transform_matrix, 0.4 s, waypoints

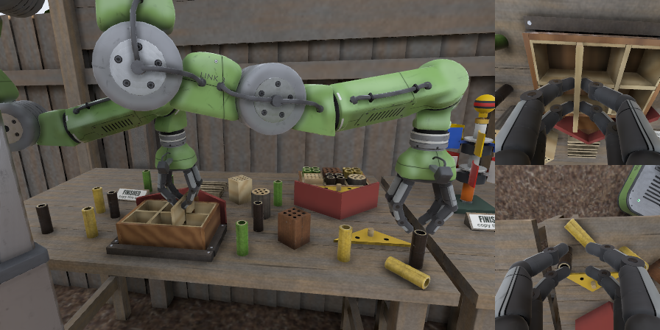R 421 -505 123, 0 0 -100, -40 92 0, 22, tips 18 -19 147, 18 19 146, -18 19 146, -18 -19 146. L 296 1 107, 10 4 -99, -42 91 -1, 3, tips 18 9 146, 18 -10 147, -18 -10 146, -18 8 147. Base. Camera -198 -526 404, 80 53 -29, 55 -84 -2
right matrix: -0.916 -0.402 0.003 0.421 -0.402 0.916 0.001 -0.505 -0.003 0.000 -1.000 0.123; gripper: 0.022; thumb: 0.018 -0.019 0.147; index: 0.018 0.019 0.146; middle: -0.018 0.019 0.146; ring: -0.018 -0.019 0.146
left matrix: -0.900 -0.423 0.104 0.296 -0.421 0.906 0.035 0.001 -0.109 -0.012 -0.994 0.107; gripper: 0.003; thumb: 0.018 0.009 0.146; index: 0.018 -0.010 0.147; middle: -0.018 -0.010 0.146; ring: -0.018 0.008 0.147
base: 0.000 0.000 0.000

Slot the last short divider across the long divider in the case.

right index: 0.018 0.019 0.147
left matrix: -0.901 -0.423 0.095 0.294 -0.422 0.906 0.034 0.001 -0.100 -0.009 -0.995 0.080; gripper: 0.000; thumb: 0.018 0.000 0.143; index: 0.018 0.005 0.140; middle: -0.018 0.002 0.141; ring: -0.018 -0.004 0.141
